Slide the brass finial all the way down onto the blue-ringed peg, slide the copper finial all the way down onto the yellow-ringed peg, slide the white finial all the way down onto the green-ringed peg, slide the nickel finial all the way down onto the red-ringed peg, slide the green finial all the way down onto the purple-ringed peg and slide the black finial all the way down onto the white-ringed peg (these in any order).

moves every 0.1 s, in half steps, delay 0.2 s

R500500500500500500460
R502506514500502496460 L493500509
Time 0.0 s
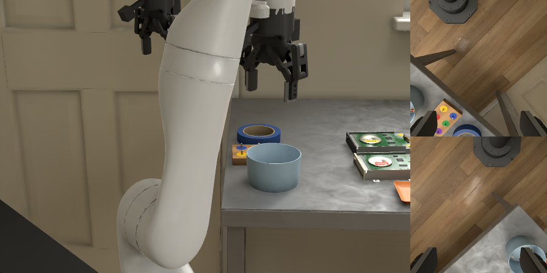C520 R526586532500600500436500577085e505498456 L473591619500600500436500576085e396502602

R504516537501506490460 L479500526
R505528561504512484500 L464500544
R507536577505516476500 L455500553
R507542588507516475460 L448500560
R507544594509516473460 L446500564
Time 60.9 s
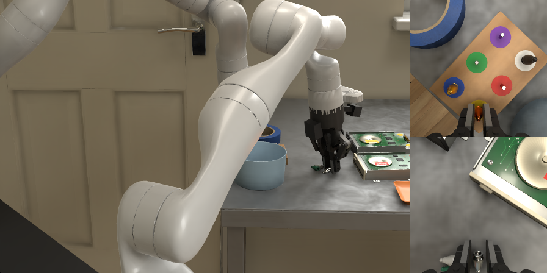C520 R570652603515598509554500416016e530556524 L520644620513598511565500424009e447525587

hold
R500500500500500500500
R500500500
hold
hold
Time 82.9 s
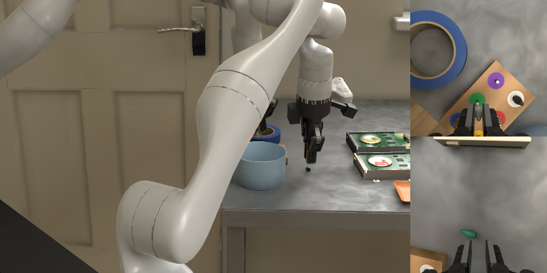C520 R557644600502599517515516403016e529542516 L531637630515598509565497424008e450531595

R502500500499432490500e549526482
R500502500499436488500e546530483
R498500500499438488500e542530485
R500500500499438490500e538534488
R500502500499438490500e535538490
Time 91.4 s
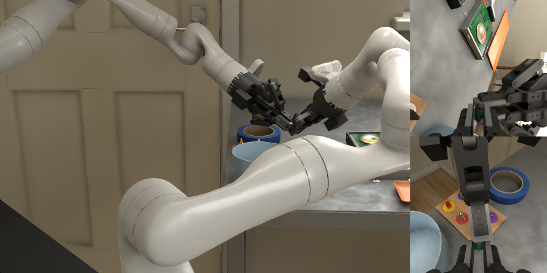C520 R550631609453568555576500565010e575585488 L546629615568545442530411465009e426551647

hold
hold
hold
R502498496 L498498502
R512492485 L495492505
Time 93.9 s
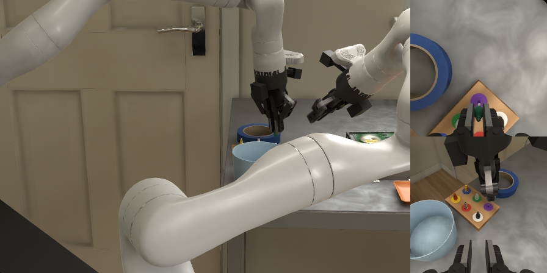C520 R559619599452568556576500565016e578580479 L541637630513599511565499424009e458541595

hold
L500508498
L500516498
L498518498
L500514498
L502508498
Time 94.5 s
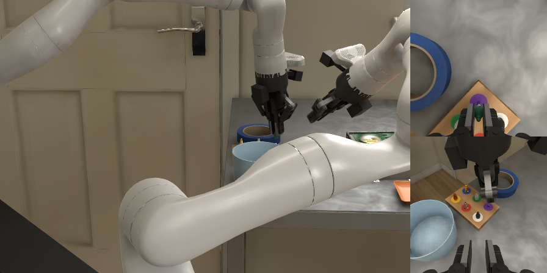C520 R559619599453568556576500565016e578580479 L541639630513599511565500424009e459542594

L500508500
L500508500
L500508500
L500512500
L500516500
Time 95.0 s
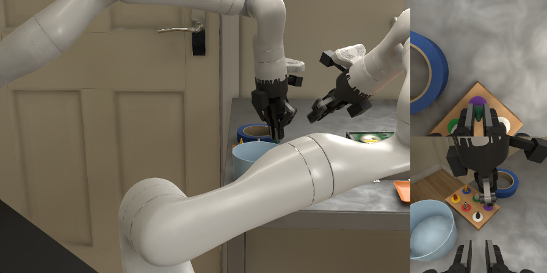C520 R559619599453568556576500565016e578580479 L541642630513599511565500424009e460543594

L500512500
L500506500
hold
hold
L500504500500500500508
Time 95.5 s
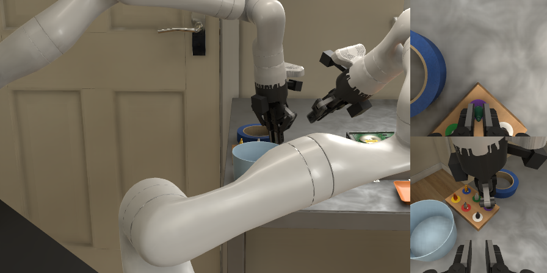C520 R559619598453568556576500565016e578580479 L541645630513598511565500424009e460544594

hold
hold
hold
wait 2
L500488500
L500470500
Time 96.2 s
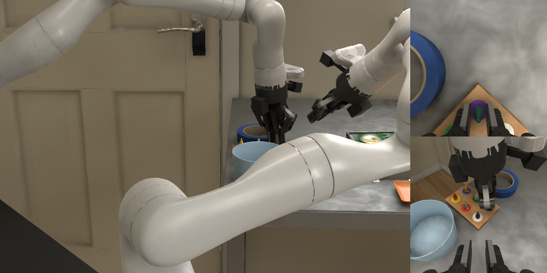C520 R559619599453568556576500565016e578580479 L541645630513599511565500424017e460544594

L498442504
L490420513
L486422518
L486442518
L489472511
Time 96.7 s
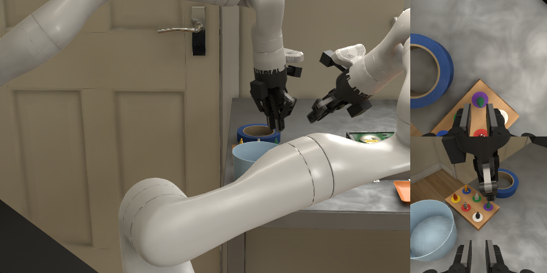C520 R559619599452568556576500565016e578580479 L540633631513598512565500424017e457540594

L495490505
hold
L500502498
hold
hold
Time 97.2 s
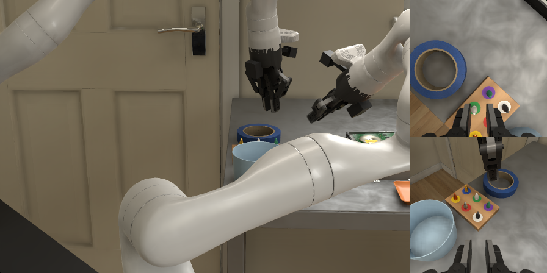C520 R559619599453568556576500565016e578580479 L538625633513598511565500424017e455537596

L500500500
hold
hold
hold
hold
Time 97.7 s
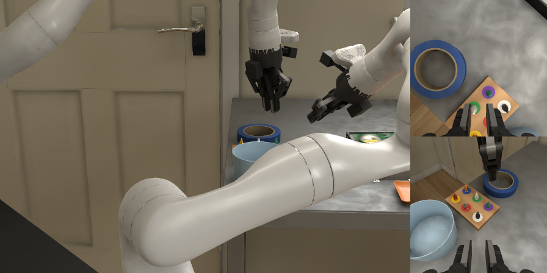C520 R559619599453568556576500565016e578580479 L538625633513598511565500424017e455537596

hold
hold
hold
hold
hold
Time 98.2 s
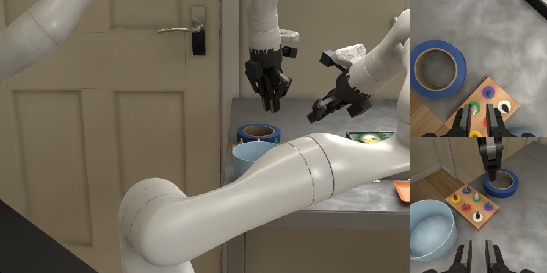C520 R559619598453568556576500565016e578580479 L538625633513598511565500424017e455537596

done
